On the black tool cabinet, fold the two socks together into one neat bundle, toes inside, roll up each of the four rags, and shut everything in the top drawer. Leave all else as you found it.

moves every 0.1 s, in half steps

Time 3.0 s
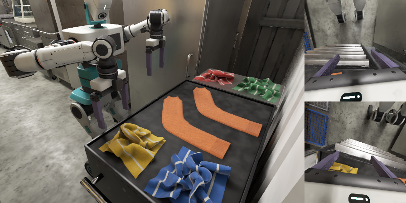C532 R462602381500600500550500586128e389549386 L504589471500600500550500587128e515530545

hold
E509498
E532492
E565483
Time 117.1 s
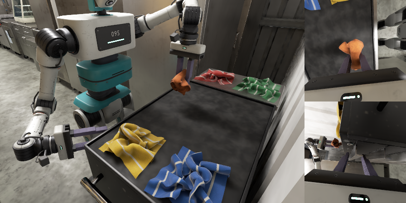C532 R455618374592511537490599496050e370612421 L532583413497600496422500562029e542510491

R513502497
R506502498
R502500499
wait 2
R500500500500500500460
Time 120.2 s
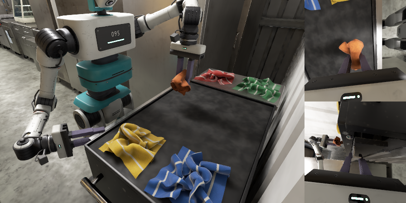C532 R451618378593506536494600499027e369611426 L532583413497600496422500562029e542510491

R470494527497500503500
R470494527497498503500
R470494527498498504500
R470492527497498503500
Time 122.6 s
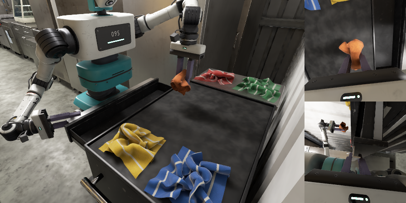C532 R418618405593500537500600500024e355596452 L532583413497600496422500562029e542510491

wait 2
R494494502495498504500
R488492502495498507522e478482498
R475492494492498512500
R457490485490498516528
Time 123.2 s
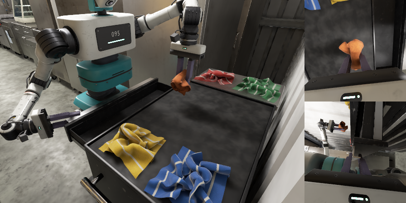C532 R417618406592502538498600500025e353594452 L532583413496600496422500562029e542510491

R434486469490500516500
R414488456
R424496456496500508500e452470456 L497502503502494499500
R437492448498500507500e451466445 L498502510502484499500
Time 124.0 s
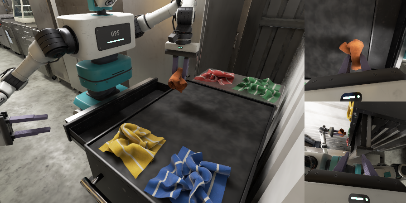C532 R392611385592513538489599494052e337584431 L528584421500600498410501543029e542506496

R494484477 L488502530504482499500
L495498509
hold
L500500500
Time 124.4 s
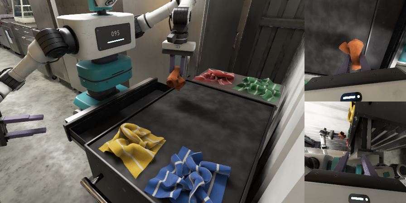C532 R391609382592514538488599494052e337584429 L527584425500600500407500536029e542505498

hold
hold
R498500501
hold
L500498500500498500500
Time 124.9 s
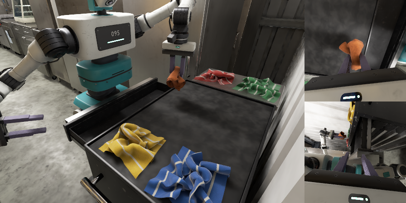C532 R391609382592514538488599494052e337583429 L527584425500600500407500536029e542505498

hold
hold
L500500500
R504496499500502500500 L497500505500496500500
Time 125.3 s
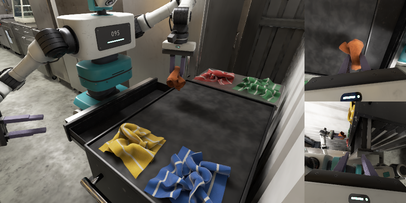C532 R391609382592514538488599494052e337583429 L526584425500600500406500535029e542505498

R515484493 L491502520500484500500
R530472489500504500500 L484504534500472500500
R543464486 L480506539500468500500
R554462485500504500500 L479506538500468500500
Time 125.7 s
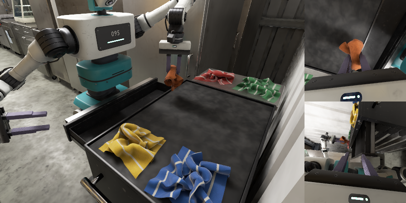C532 R399603379592514536487599494052e336583430 L523585432500600500401500515029e542503503

R566460483500504500500 L479506538500468500500
R573460482500504500500 L479506538500468500500
R577460484500504500500 L480508536501468502500e494486525
R579462483500506500500 L482508532501468502500
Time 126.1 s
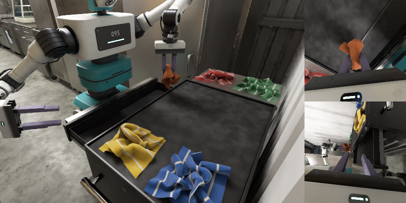C532 R415594376593515533486599494052e337584427 L518587440500600500400500490029e542501509

R579464483 L481508531500468500500
R578468486500504500500 L483508529500468500500
R582472488498504504500 L484510528501468502500
R587474490498504507500 L484512528501468502500
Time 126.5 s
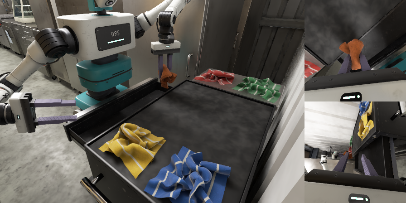C532 R431588373594516531485599494052e338586420 L515589446500600500405500469029e541499513

R593474492496504508500 L484512528500468500500
R597476494496504508500 L486512527500468500500
R597476494498504510500 L486514524500468500500
R597478494498504510500 L488516523500468500500e493488508
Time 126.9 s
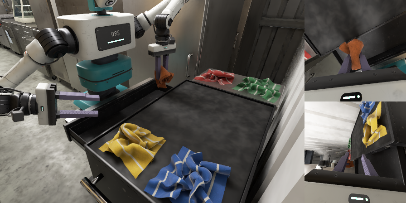C532 R455581372593524529477597492052e339585405 L511592453500600500417500444029e540498516

R595482493498504507500 L488516520500468500500
R589484490496504508500 L488518517501468502500
R581486486495502509500 L491520515501470502500
R576488485493500511500 L493522511500474500500
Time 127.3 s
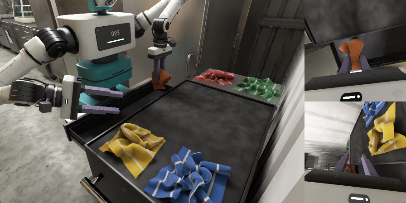C532 R474578370591531528471595490052e344576382 L509597456500600500432500426029e539496517

R570492482487498516500 L495524507
R565494479482496519500 L497526505500496500500
R552496481484496518500 L498526504500498500500
R537496483487498516500 L497524503
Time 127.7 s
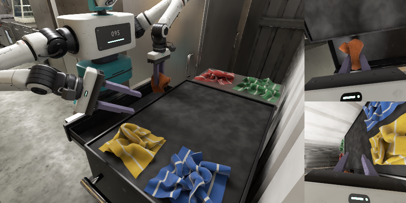C532 R487576367585546527459589478052e354551360 L508602457500600500436500423029e540497514

R532496479487498513500 L497520503
R537498478486498514500 L498524504500498500500
R548500480482496519500 L500534503e514524489
R549496481480492523500 L498538501500498500500e520534489
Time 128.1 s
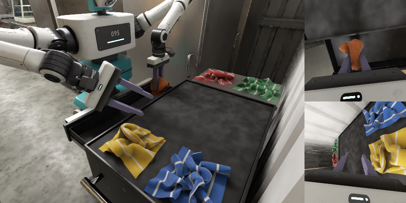C532 R496576363577559523449579467052e369518354 L507609458500600501437500423029e542500511

R540496486480492523500 L498536501e520534489
R527496492481492521500 L498530501498498501500e516530495
R512496493481488521500 L500524500e513528497
R501498494481486521500e541470506 L500522500499498498500e512526496
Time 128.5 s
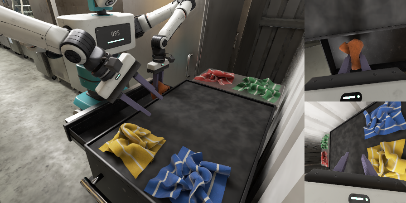C532 R501575361564575519440564451052e385503355 L507615458500600500438500422029e545507509

R494500492482484519500 L500520500
R488502489483482521500 L500520500
R486500488483480521500 L502518499e506518495
R484500487482480519500 L502518499e509526498
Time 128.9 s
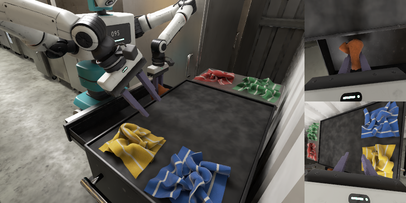C532 R498575359549586517440547435052e393499356 L507620458500600500438500422029e547512507

R479502483482482519500 L502518499e510526500
R478500482483482521500 L502516499e507524497
R478500482485482520500 L502514499
R476502483485482520500e521498501 L502514499
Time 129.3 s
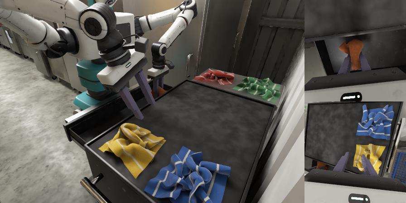C532 R493575355533594511445529422052e398495358 L508623458500600500438500422029e549516507

R475502482483480521500e517506496 L502514499
R477502480482480519500e520506497 L502512499
R478502482482482519500e520504497 L503510497e504514499
R479502486483482521500e522504495 L503508497e505520503
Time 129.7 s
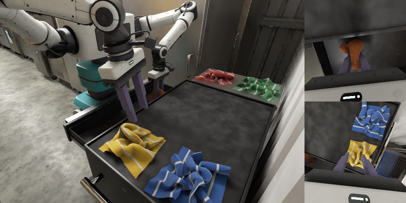C532 R488576351517598502454510412052e402496357 L508626457500600500438500422029e549519506

R480502488483482521500e523506497 L502508499e507522505
R481504489485478517500e516506497 L502508499e504518505
R482502491492472509500e499508496 L502504499
R482502494495470504497 L502504499
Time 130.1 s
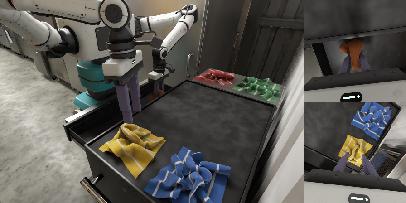C532 R484576349508600496471498404052e405498357 L509627457500600500438500422029e550522507

R482504494497470503500 L503504497
R483504495498468501500 L503506497
R483504495498468501500 L503506497
R481504495497468503500 L503504497
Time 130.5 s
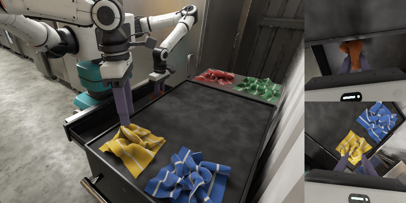C532 R480577348508600495495496400049e401499355 L509629456500600500438500422029e551523507

R482506497498468504497 L503504497
R483506498500468503500 L503504497
R482508497498468501500 L503504497
R480508498497468503500 L503502497
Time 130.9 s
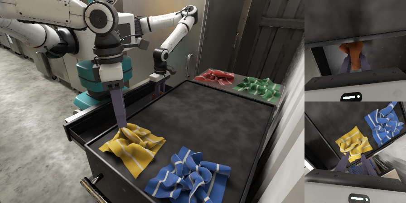C532 R476579347507600496520494402048e397502354 L510629456500600500438500422029e551524506

R482506499497470503500 L503502497
R482506499497470503497e481516492 L505504496
R482508499497468503500 L505504496
R480510501500468503500 L505502496
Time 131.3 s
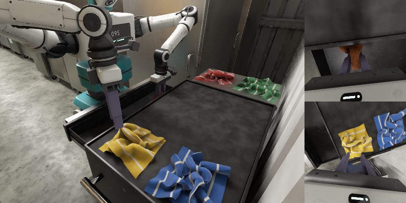C532 R472580347507600495543493410045e394505353 L511630455500600500438500422029e551524506

R480510501500468503500 L503502497
R481510502497468503500 L503502497
R481508502497468503500 L505502496
R483508504497470503497 L505502496
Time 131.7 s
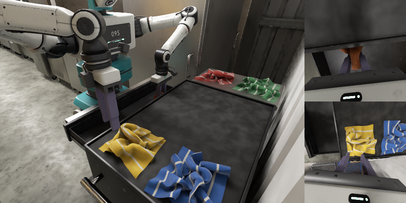C532 R468582347506600495564492424045e390507352 L512630454500600500438500422029e551524506

R481510505497470503500 L505502496
R483510504498472501500 L505500496
R487508503500476503500 L503500497
R491506505500484503500 L503500497
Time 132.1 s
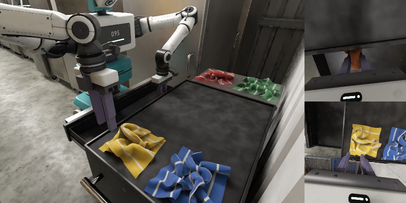C532 R465584348506600495578492438042e386509352 L513631454500600500438500422029e551525506

hold
hold
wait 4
L500502500
L500506500
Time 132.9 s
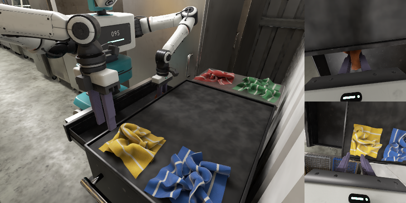C532 R464584348506600495579492439042e386509352 L513631454500600500438500422029e551525506

L500508500
L500508500
L500510500
L500510500
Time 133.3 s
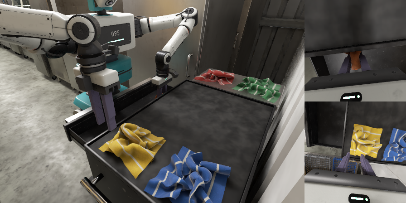C532 R464584348506600495579492439042e386509352 L513633454500600500438500422029e551526505

L500510500
hold
L501508502
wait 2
L500500500500500500500
hold
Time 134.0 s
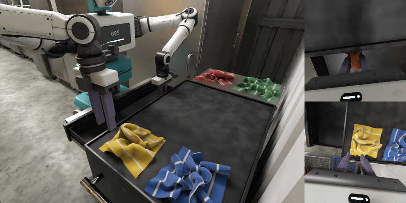C532 R464584348506600495579492439042e386509352 L513633453501600500438500422029e551526505

hold
hold
hold
L500500500
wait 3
L500502500500500500510
L500506500
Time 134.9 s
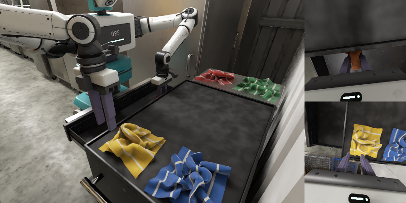C532 R464584348506600495579492439042e386509352 L513633453501600500438500422029e551526505

L500510503
L500508503501500502500
L500508503501500502517
hold
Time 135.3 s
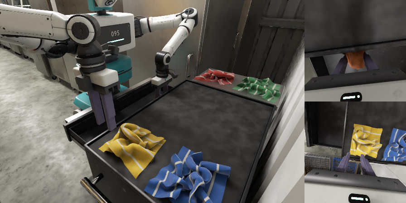C532 R464584348506600495579492439042e386509352 L513633453501600500438500422055e551526505

L498508504501500502517
hold
L498506507501498502519
hold
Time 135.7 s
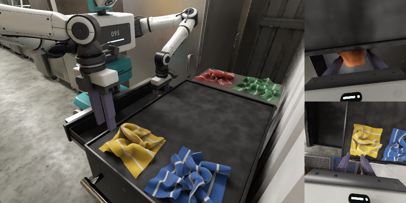C532 R464584348506600495579492439042e386509352 L512633454501600500438501422091e551526504

L497506505498500501521
hold
L495502504500500503511
L494496505
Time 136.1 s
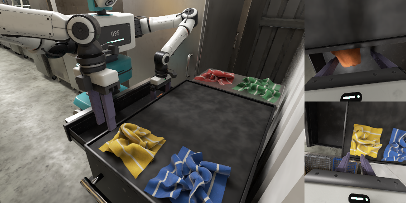C532 R464584348506600495579492439042e386509352 L512633455501600500438501422122e551526505

L494484505
L495458504
L496430501500500500496
L494420499500504500500
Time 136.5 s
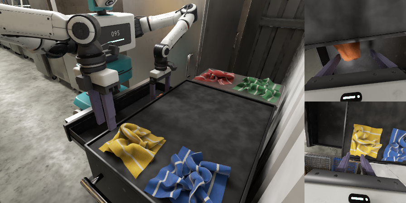C532 R464584348506600495579492439042e386509352 L510622455501600500437500422122e550522508

L495424497500508500489e488454520
L496428488501514502500e486456511
L495430481501520502492
L494436477500522500500
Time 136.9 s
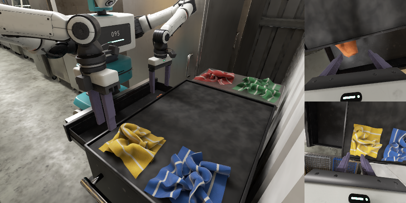C532 R464584348505600495579493439042e386509352 L510607453500600500430500429103e548512512

L494442474500524500493
L496450470500526500500
L496458470500526500492
L498464468497530500500
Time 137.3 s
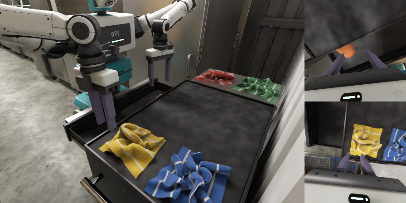C532 R464584348505600495579492439042e386509352 L508595446500600499416500446088e546508509

L497468467496534498492
L498470466496536498500
L498472463494536499492
L500476462494536499500
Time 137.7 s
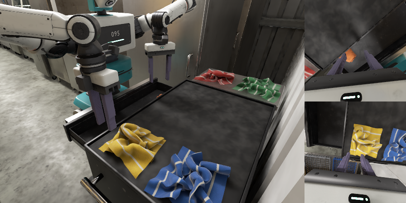C532 R464584348505600495579492439042e386509352 L508588438501600495404499471073e545507506

L500478459496534498492e494494477
L501482456496534498500e494496474
L501486456496536498495e497504474
L501492460496530498500e497508474
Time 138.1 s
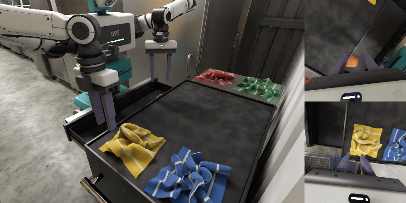C532 R464584348506600495579492439042e386509352 L508585430500600493400500495060e544507500

L502496468497522500500e498506481
L501498482497514500500
hold
hold
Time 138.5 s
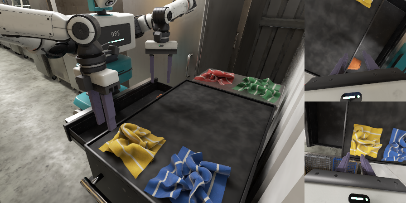C532 R464584348505600495579493439042e386509352 L508584425500600491400500506060e543508497

hold
hold
R499500498
R496498495
R494496492499502498500
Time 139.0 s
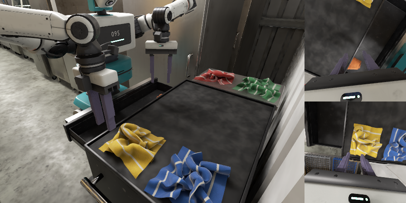C532 R464584348506600495579492439042e385509352 L509584425500600491400500506060e543508497

R488496489497504500500
R483494485497506500500e487494506
R481492482497508500500e483492508
R478492479497508500500e481496508
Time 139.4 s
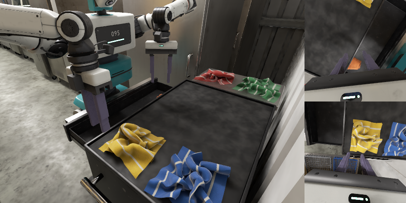C532 R460582344506600492575491435042e382509353 L509584425500600491400500506060e544508497

R473492476497510500500e476498509
R469490474499512498500e472498510
R466490474499512498500e468500511
R463492473499514498500e469502512
